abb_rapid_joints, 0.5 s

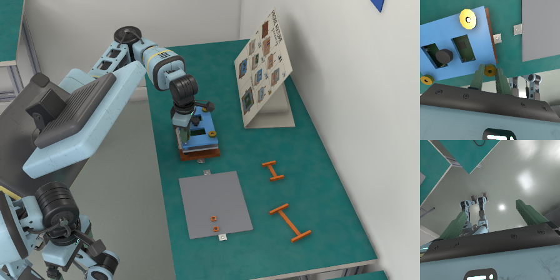R joints 29 131 36 121 142 -91 46, 328 -281 347, 0 0 -100, 0 -100 0, 110. L joints 91 96 -58 134 93 -90 40, 332 416 102, 0 0 -100, 3 -100 0, 25. Torso joints 362. Base. Camera 785 -789 1337, -21 68 -70, 96 29 0
T_ROB_R: MoveAbsJ [28.5,131.3,36.5,121.1,141.5,-91.1,46.4], vmax, fine, tool0;
T_ROB_R: g_MoveTo 110.0;
T_ROB_L: MoveAbsJ [90.8,95.5,-58.5,133.8,93.4,-89.8,40.5], vmax, fine, tool0;
T_ROB_L: g_MoveTo 25.0;
Set_torso [362.2];
Set_base [0.0,0.0,0.0];

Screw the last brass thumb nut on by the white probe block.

T_ROB_L: MoveAbsJ [89.8,95.5,-59.3,133.9,92.2,-88.4,40.5], vmax, fine, tool0;
T_ROB_L: g_MoveTo 0.2;
Set_base [0.0,0.1,0.0];
